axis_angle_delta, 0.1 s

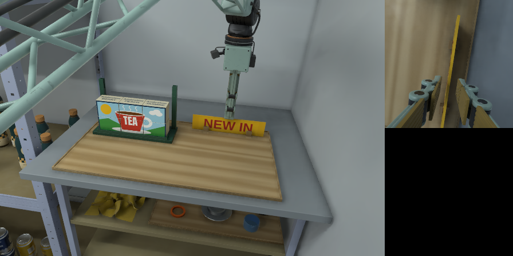R 1041 -313 100, 0 0 -100, 100 1 0, 30. Camera 116 -294 520, 87 11 -48, 15 -99 5

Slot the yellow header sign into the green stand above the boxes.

position: 0.0 0.0 -1.8; rotation: -0.40 -0.92 0.02 0.1
